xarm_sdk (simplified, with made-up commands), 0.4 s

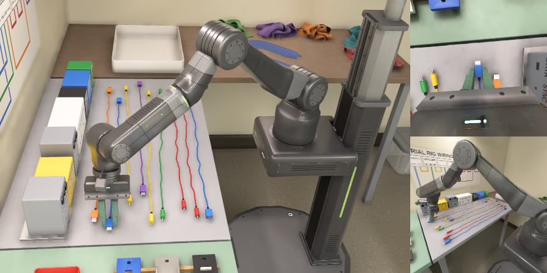R 658 369 814, -1 26 -97, 100 1 -1, 17. Base. Camera 564 1259 1689, -13 -82 -56, -99 11 6
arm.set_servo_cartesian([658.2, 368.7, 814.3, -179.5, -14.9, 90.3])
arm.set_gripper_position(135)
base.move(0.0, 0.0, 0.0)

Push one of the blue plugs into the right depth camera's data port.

arm.set_servo_cartesian([659.4, 366.8, 836.8, -179.9, -15.1, 87.9])
arm.set_gripper_position(0)
base.move(-0.1, 0.1, 0.0)
